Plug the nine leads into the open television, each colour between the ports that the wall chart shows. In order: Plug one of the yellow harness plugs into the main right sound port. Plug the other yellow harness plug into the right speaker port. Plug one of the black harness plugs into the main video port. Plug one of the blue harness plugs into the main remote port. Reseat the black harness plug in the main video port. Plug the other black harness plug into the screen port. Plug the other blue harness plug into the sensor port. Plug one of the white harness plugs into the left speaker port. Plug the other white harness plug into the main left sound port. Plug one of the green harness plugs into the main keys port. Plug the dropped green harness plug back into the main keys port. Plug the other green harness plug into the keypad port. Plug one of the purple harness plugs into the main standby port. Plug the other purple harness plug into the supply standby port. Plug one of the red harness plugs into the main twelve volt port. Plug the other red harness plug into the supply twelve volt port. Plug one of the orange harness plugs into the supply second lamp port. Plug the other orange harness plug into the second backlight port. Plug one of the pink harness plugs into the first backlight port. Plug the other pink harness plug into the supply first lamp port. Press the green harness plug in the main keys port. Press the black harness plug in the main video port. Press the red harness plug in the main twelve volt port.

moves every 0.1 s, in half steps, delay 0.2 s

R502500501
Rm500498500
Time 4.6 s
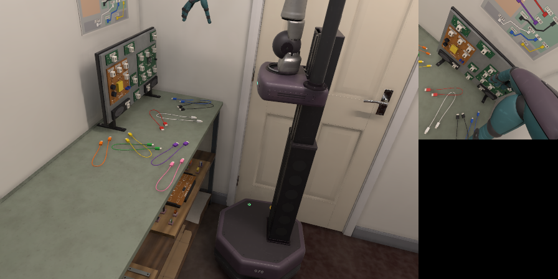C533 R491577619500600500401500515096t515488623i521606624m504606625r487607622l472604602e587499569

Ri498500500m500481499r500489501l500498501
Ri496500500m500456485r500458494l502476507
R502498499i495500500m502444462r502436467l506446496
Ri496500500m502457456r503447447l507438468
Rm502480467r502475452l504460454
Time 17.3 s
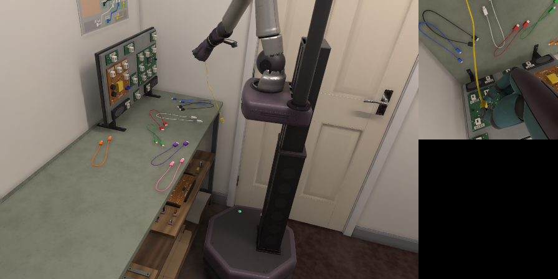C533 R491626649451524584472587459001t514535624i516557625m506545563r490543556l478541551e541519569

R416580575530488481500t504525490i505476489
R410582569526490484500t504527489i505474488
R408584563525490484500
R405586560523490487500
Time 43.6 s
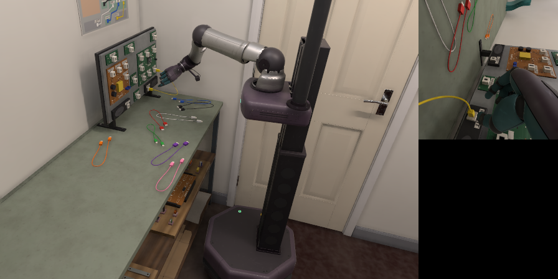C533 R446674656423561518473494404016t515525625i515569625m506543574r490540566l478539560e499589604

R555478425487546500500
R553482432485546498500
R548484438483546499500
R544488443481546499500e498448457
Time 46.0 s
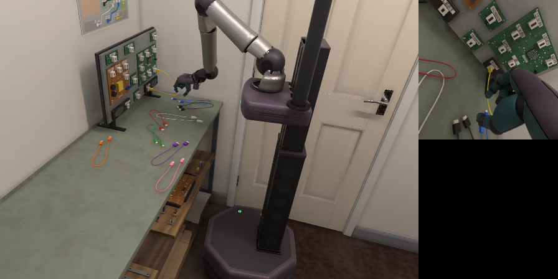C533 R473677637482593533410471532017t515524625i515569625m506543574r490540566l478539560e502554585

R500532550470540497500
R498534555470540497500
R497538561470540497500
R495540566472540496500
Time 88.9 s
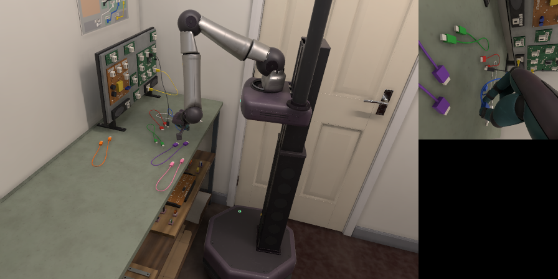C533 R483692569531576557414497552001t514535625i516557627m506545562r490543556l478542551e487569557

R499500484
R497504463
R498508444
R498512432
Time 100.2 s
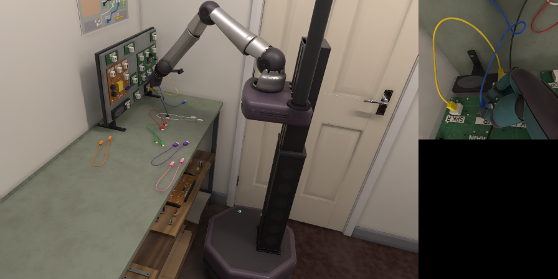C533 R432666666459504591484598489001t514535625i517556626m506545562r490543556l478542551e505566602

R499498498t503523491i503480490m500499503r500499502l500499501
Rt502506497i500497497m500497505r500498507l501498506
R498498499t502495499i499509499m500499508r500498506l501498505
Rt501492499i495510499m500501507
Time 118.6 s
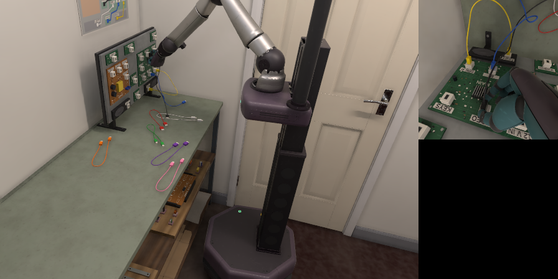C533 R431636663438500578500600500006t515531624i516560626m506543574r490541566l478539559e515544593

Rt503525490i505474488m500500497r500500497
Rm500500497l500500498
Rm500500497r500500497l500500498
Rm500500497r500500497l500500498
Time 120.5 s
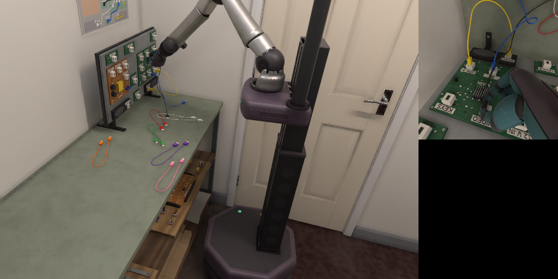C533 R434636663438500578500600500004t514533624i516559625m507545562r490543556l478542551e517543594

R517500493
R518498490
R517498493
R511496495
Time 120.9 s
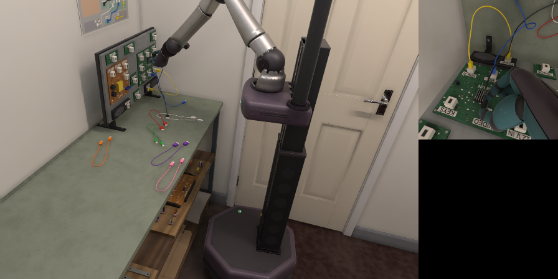C533 R437636662438500578500600500004t514533624i516559625m507545562r490543556l478542551e519542595

hold
hold
hold
R529500491
R556500485
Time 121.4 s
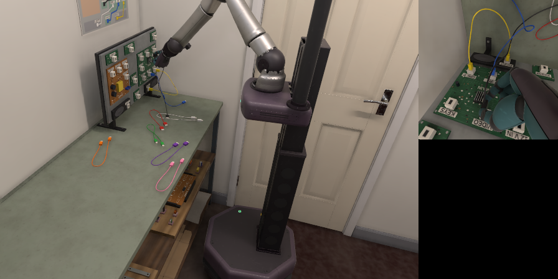C533 R438636662438500578500600500004t514533624i516559625m507545562r490543556l478542551e519541595

R591498475498500501500
R612496469497500503500
R625498465495502504500
R630498461495502504500e579458506
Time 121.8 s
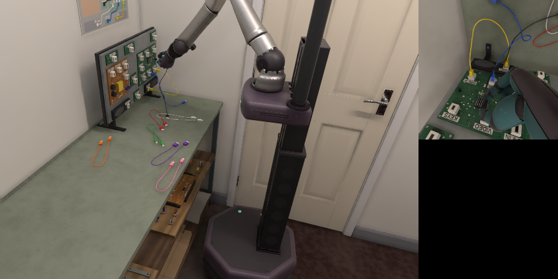C533 R449636659438500578500600499004t514533624i516559625m507545562r490543556l478542551e527537596

R632500461493502504500e580460501
R621498464491502505500
R567500480490504507500
R499498498490504507500
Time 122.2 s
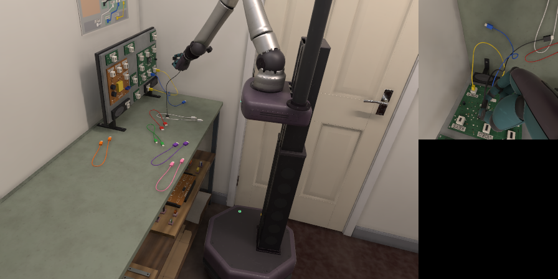C533 R470636653439502579498600496004t514533624i516559625m507545562r490543556l478542551e540530597

R432500518491504505500t505525490i505475489
R393498528
R382500531496502501500
R388498529
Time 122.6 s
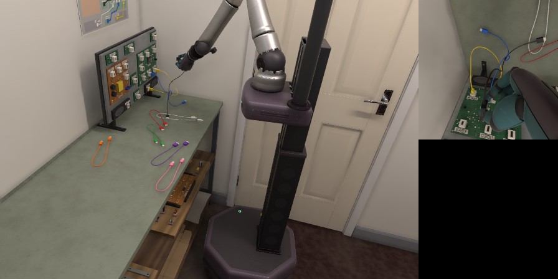C533 R465636654440504580494599491004t515533624i516559625m507545562r490543556l478542551e539531597

R399498526
R413496522
R425496520
R434498518
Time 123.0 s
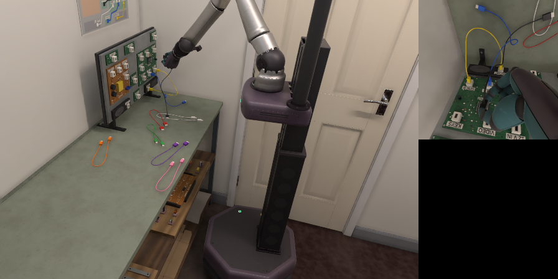C533 R448636659441505581494599490004t516533624i516559625m507545562r490543556l478542551e527537596

R446498514e455524482
R455498511e461520482
R471498507e473514487
Rt502525490e485508492
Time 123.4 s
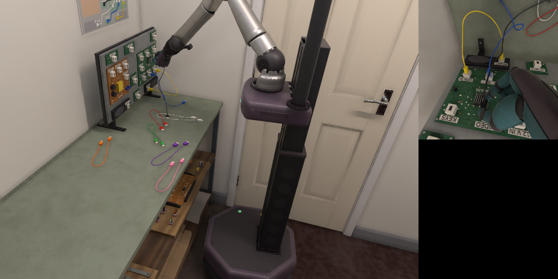C533 R438636662441505581494599490004t516533624i516559625m507545562r490543556l478542551e519540593

hold
hold
hold
R500500500510496491500
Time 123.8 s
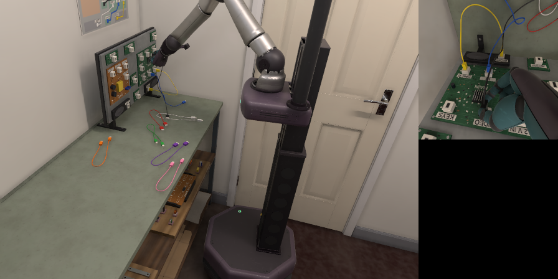C533 R436636662441505580494599490004t516533624i516559625m507545562r490543556l478542551e518541592

R496500501518492482500
R494500502518492482500
R494498500511494488500e476508476
R496498501
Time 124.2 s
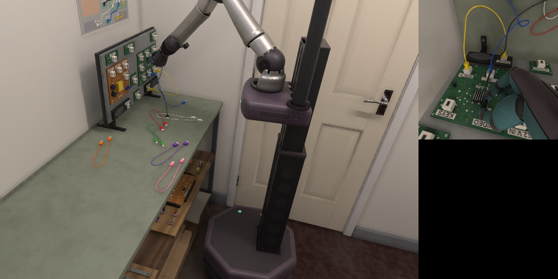C533 R435636662439504579501600496004t516533624i516559625m507545562r490543556l478542551e515542589

R496498501
R494498502
R494498502
R494498502501500498500
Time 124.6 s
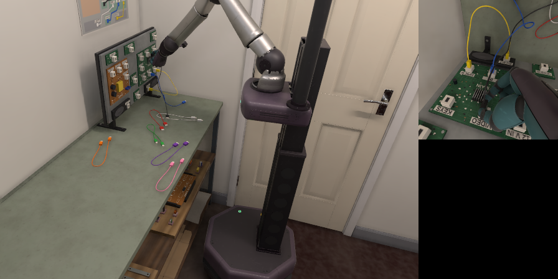C533 R434636663438504578503600498004t516533624i516559625m507545562r490543556l478542551e513543587

R492498500501500496500
R490498501503500495500
R487498500503500495500
R485498500503500495500
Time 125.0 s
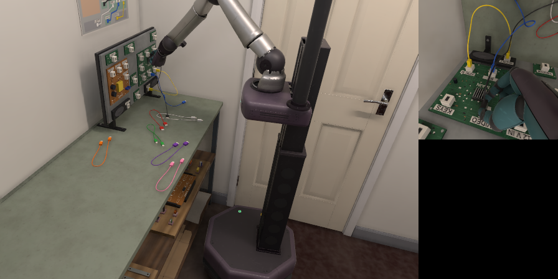C533 R433636663438504578505600499004t516533624i516559625m507545562r490543556l478542551e511543586

R484498501501500496500t501525490
R484498503501498496500
hold
hold
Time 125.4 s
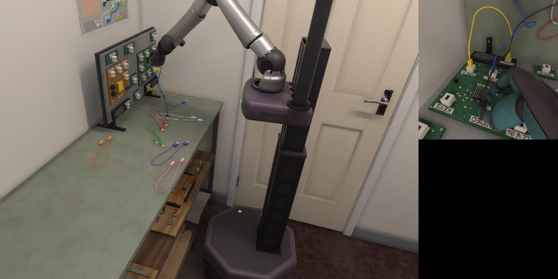C533 R432636663439505579508600500004t517533624i516559625m507545562r490543556l478542551e510544585

Rt499525490
R490498501
hold
R490498501501500502500
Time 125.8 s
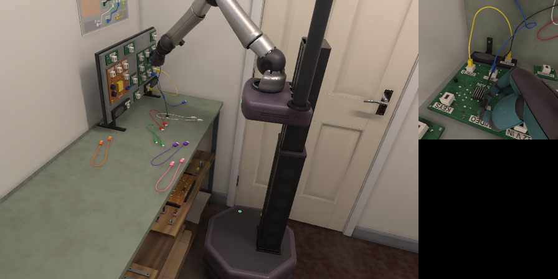C533 R432636663438506579509600500004t518533624i516559625m507545562r490543556l478542551e510544585

R487498500
hold
R485498500501500502500
R484498503t498525490
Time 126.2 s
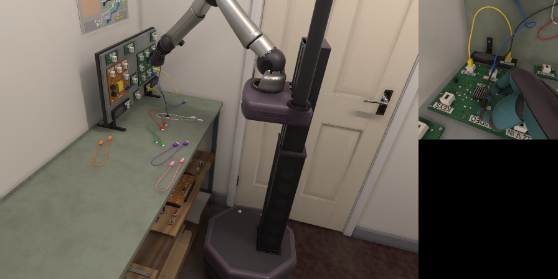C533 R432636663439505579509600500004t517533624i516560625m507545562r490543556l478542551e510544585

hold
R487500504
R487498500
hold
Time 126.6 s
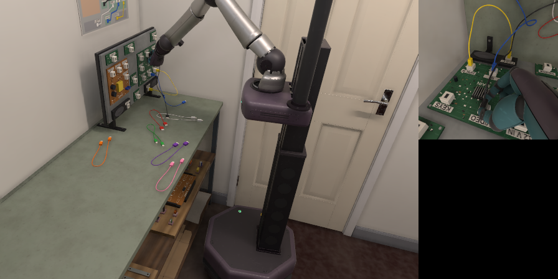C533 R431636663439505579508600500004t517533624i516560625m507545562r490543556l478542551e509545585

Rt498524490
hold
R487498500
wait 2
R496498499
R504498499t497524490
hold
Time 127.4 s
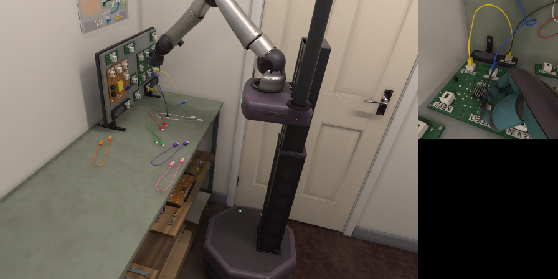C533 R431636663439505579508600500004t517533623i516560625m507545562r490543556l478542551e509545585

R504498499t497518493i503480492
R500498500t499506498i501493498
R498498499t501499500i500501500
Rt501497500i500503500
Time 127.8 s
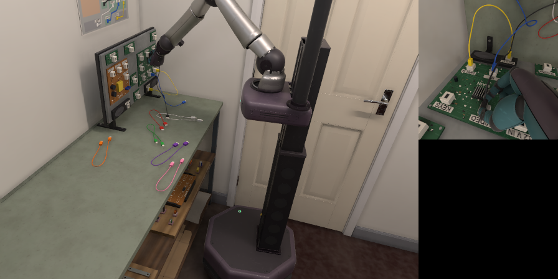C533 R431636663439505579508600500004t516533623i515560625m507545562r490543556l478542551e510544585

Rt501495500i500505500
Rt499492500i499508499m500499505r500499504l500498504
R504498499t499495501m500499504l500499503
R508498493i500503500m500499509r500498507l501498506
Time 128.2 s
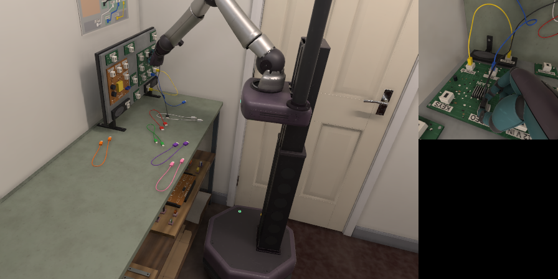C533 R430636663439505579508600500010t517529624i515564625m507545562r490543556l478542551e509545585

R515498487m499499507r500499504l500500503e500492485
R527496473t499500500m499500506l500500503
R540496459r500500502l500500502
R551496447m500501502r500500502
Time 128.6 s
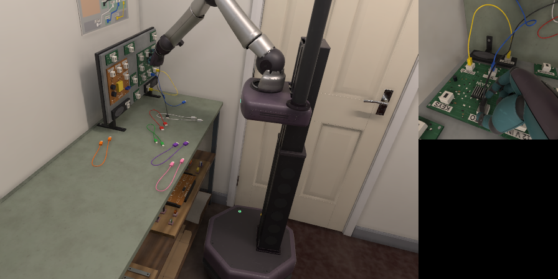C533 R431636662439505579508600500016t516525624i515569625m506543572r490541562l478540556e510543583

R552496445r500500502
R540498459r500500502l501500501
hold
hold
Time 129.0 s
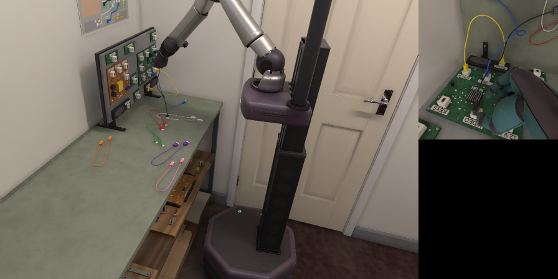C533 R439636654439505579508600500016t515525624i515569625m506544574r490541564l478540558e514538580

Rl500499501
hold
hold
R521506481496502501500i499500500
